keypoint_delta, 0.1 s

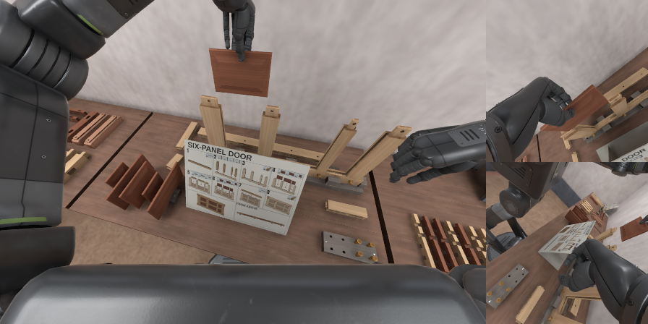R 347 307 170, 0 100 0, -100 0 7, 11, tips 15 29 124, 15 65 125, 6 44 74, -10 40 66, -21 39 59. L -1 180 464, 0 100 0, -35 -1 -94, 4, tips 16 -36 124, 22 -55 125, 4 -54 125, -12 -53 122, -27 -51 109. Base. Head 0 55. Camera 674, 0 82 57, 100 0 0

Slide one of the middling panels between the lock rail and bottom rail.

R499499500500501500500501500t500500500i500500500m500500500r500500500l500500500 L503515502502500505499500497t500481493i499510496m500507497r500502500l500500500 B500500500
